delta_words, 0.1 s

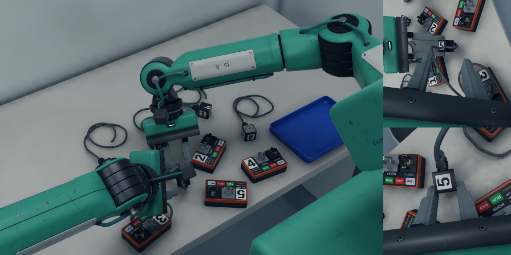R 6 913 832, 23 85 -48, -97 16 -18, 26. L -15 822 724, 36 66 66, 8 68 -72, 41. Camera 959, 2 69 73, 100 -3 0

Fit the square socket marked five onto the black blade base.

R right 4 up 4 tipnear 2 cw 8 tipright 4 close 25 L right 0 tipaway 0
